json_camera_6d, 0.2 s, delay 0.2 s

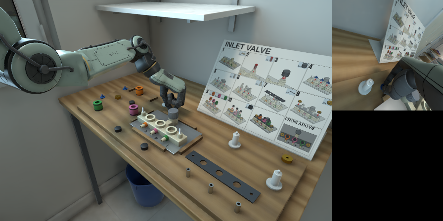R 27 -11 799, 2 85 52, 99 4 -11, 0, tips 20 45 148, 22 66 150, 8 52 83, -13 49 74. Base. Camera 448, -2 -86 -52
{"arm": {"position": [0.027, -0.011, 0.799], "rotation": [0.117, -0.517, 0.848, 0.993, 0.040, -0.112], "gripper": 0.000, "thumb": [0.020, 0.045, 0.148], "index": [0.022, 0.066, 0.150], "middle": [0.008, 0.052, 0.083], "ring": [-0.013, 0.049, 0.074]}, "base": [0.000, 0.000, 0.000]}

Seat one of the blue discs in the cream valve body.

{"arm": {"position": [0.026, -0.025, 0.789], "rotation": [0.117, -0.517, 0.848, 0.993, 0.041, -0.112], "gripper": 0.000, "thumb": [0.021, 0.050, 0.147], "index": [0.023, 0.062, 0.149], "middle": [0.008, 0.052, 0.080], "ring": [-0.013, 0.050, 0.072]}, "base": [0.000, 0.000, 0.000]}
